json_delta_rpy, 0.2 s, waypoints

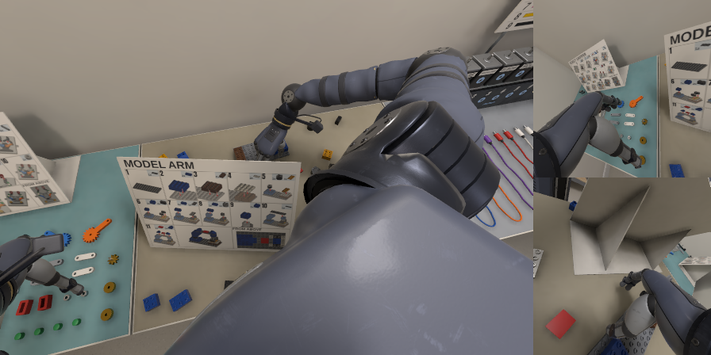R 358 -345 58, 0 1 -100, -1 100 1, 77, tips 15 0 124, 23 93 126, 6 93 125, -10 41 66, -22 39 59. L 404 178 249, 0 0 -100, -100 0 0, 96, tips 15 12 123, 21 -106 124, 4 -106 125, -13 -107 122, -28 -104 102. Base. Head -46 62. Camera 94 -47 687, 33 -34 -88, -72 -69 0

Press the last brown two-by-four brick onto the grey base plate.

{"right": {"position": {"x": -43.8, "y": -12.9, "z": -3.0}, "rotation": {"roll": -0.2, "pitch": 0.2, "yaw": 9.0}, "grip": 0.81, "thumb": {"thumb_x": 0.1, "thumb_y": -0.1, "thumb_z": 0.0}, "index": {"index_x": 0.0, "index_y": 0.2, "index_z": 0.0}, "middle": {"middle_x": 0.0, "middle_y": 0.2, "middle_z": 0.0}, "ring": {"ring_x": 0.0, "ring_y": 0.0, "ring_z": 0.1}, "little": {"little_x": 0.4, "little_y": 0.0, "little_z": -0.8}}, "left": {"position": {"x": 0.1, "y": -0.2, "z": -0.1}}}
